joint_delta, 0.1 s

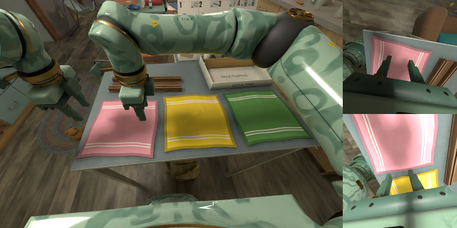R joints 108 2 -87 96 -120 113 -30, 405 67 108, -1 0 -100, 100 -4 -1, 45. L joints 95 60 -71 125 141 -129 18, 417 259 110, 0 0 -100, 100 -4 0, 45. Torso joints 257. Base. Head -4 55. Camera 172 -5 411, 57 -4 -82, -7 -100 0

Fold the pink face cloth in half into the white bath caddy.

R482502487499489483503500 L466494505494459516478500 E501500
